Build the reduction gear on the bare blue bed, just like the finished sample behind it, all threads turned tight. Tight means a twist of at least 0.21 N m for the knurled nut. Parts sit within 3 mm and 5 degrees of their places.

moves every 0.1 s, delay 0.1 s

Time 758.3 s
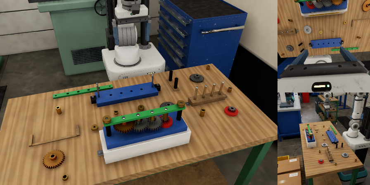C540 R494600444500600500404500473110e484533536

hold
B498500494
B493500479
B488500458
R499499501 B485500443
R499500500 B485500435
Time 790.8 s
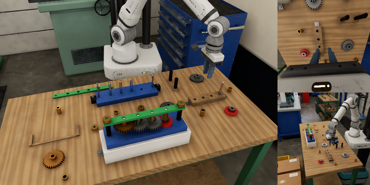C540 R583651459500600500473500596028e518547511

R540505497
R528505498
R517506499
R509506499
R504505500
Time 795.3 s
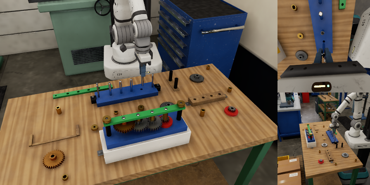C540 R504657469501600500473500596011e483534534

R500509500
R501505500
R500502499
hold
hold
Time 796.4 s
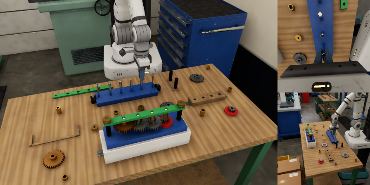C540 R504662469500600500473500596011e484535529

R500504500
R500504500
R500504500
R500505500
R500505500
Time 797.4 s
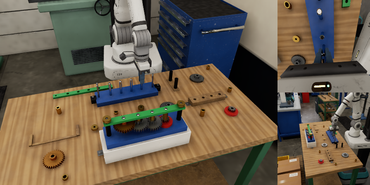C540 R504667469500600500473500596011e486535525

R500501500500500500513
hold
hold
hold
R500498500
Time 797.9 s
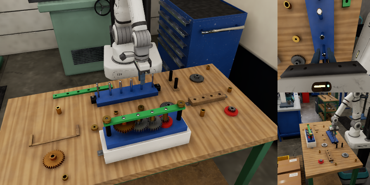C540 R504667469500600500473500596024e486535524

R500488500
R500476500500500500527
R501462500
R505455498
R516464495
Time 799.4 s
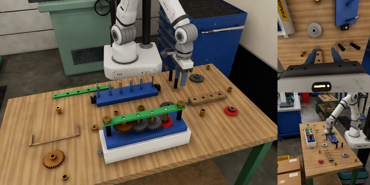C540 R550656452500600500473500596051e503541513

R551514482
R551513481
R551513481
R550514482
R550514482
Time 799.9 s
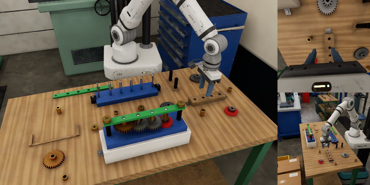C540 R575663443500600500473500596051e521553500

R550513482
R549513482
R541512485
R531511489
R520509493
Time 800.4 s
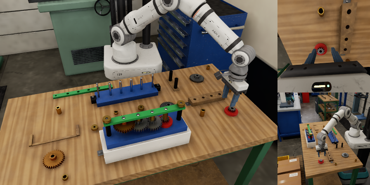C540 R603671433500600500473500596051e538572490

R511508496
R505506498
R501504499
R500502499
hold
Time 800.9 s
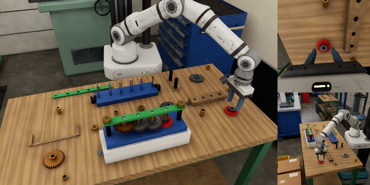C540 R607674431500600500473500596051e542578488

R500500500
hold
R500501501
R500507500
R499513500
R499514500
R500510500500500500460
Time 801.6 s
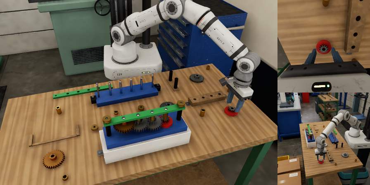C540 R607677431500600500473500596051e543579487

R500506500500500500460
R500504500500500500460
R500502500500500500460
R500501500500500500465
hold
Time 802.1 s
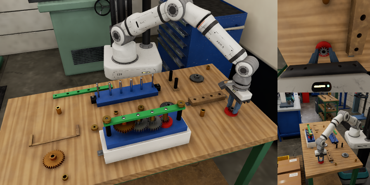C540 R607681431500600500473500596033e544581487

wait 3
R498489501
R495477502
R485465505
R473462510
R461469514
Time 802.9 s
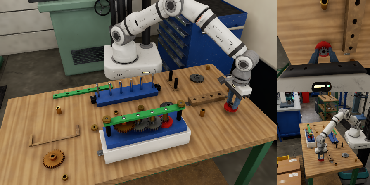C540 R605675432500600500473500596033e540575489

R453480517
R449486519
R448488519
R448488519
R448488519
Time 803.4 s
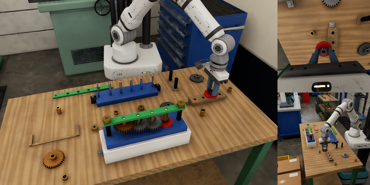C540 R579661441501600500473500596033e523555499

R448488519
R448488519
R449488518
R449488518
R448489518
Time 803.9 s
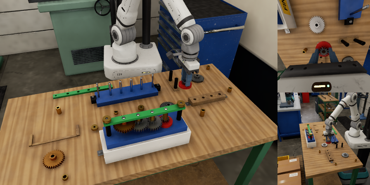C540 R554656451501600500473500596033e504542512

R448488519
R449488519
R449488518
R448490518
R450493517
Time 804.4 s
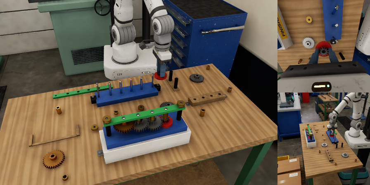C540 R526650461501600500473500596033e487535529

R460503514
R471513510
R484515504
R494512501
R499509500
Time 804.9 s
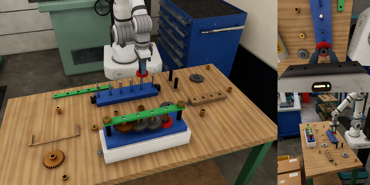C540 R504652469500600500473500596033e482534537

R500506500
hold
hold
hold
R500502500
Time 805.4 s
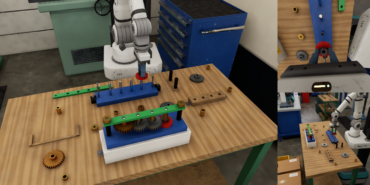C540 R504655469500600500473500596033e482534535

R500505500
R500507500
R500509500
R500515500
R500522500
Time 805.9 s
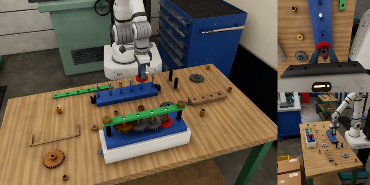C540 R504659469500600500473500596033e483534533

R500525500
R500525500
R499522500
R500518500
R500512500
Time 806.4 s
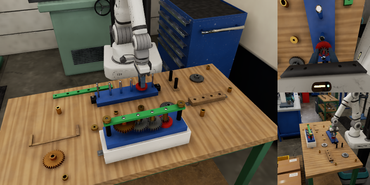C540 R504672469500600500473500596033e487536521

R500507500
hold
hold
R500500500500500500514
hold
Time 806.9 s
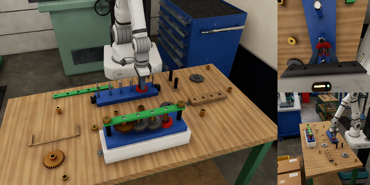C540 R504674469500600500473500596033e488537517

hold
hold
R500498500
R500488500
R500476500500500500489
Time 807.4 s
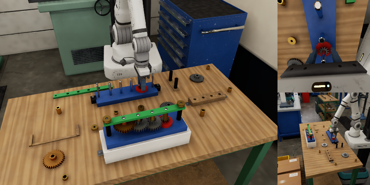C540 R504674469500600500473500596047e488537517

R499462500
R498452498
R494455493
R488466485500500500500
R481488475
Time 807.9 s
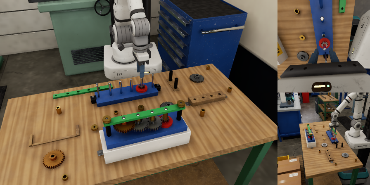C540 R502652467500600500473500596036e482534535

R475508467
R471519462
R468522460
R467522460
R468522459
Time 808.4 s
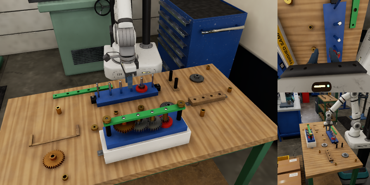C540 R489657450501600500473500596036e482536520

R469522461
R472523465
R482525477
R492526490
R498521497
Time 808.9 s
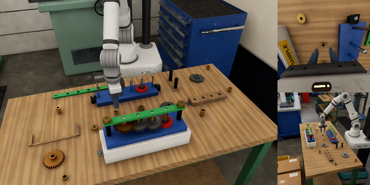C540 R474671431501600501473500596036e477545497

R500515500
R500509500
R500505500
R500502500
hold
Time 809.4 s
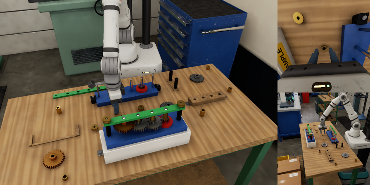C540 R473677431500600500473500596036e477548492

hold
R500507501
R500513501
R500514500
R500510500500500500464
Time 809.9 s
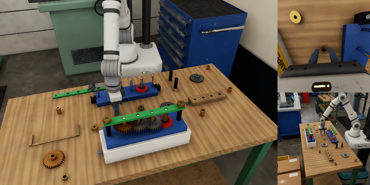C540 R473680431500600500473500596036e476549490

R500506500
R500504500
hold
hold
R500500500
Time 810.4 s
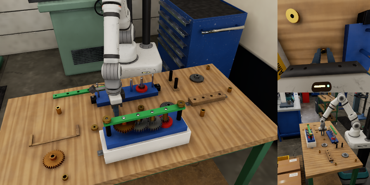C540 R473684431500600500473500596019e476550488

hold
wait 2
R500490500
R501479502
R505471511
R510467521
